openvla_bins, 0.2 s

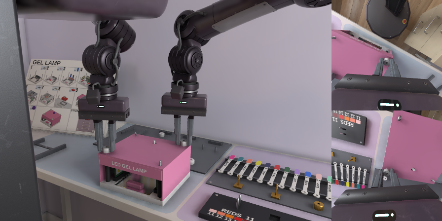R 47 77 740, -1 96 27, -98 -5 17, 18. L -146 86 695, -1 96 28, -99 -4 10, 18. Base. Camera 375, 1 -96 -27

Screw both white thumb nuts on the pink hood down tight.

128 128 128 128 127 128 78 128 128 128 128 129 128 76 128 128 128
